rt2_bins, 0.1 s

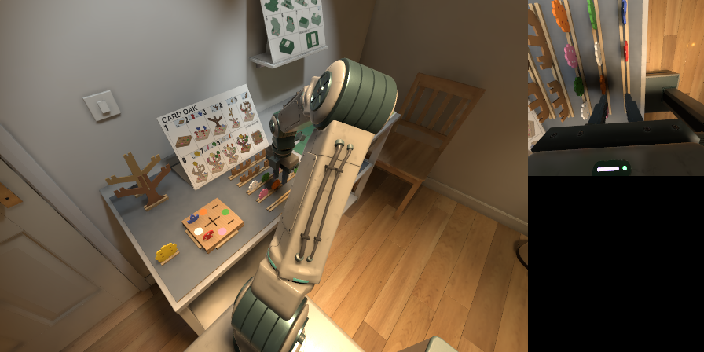R 361 -361 98, 0 0 -100, -100 -1 0, 30. Base. Camera -18 93 684, 51 -50 -70, -70 -71 0

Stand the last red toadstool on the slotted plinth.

0 122 111 124 128 128 128 185 128 128 128
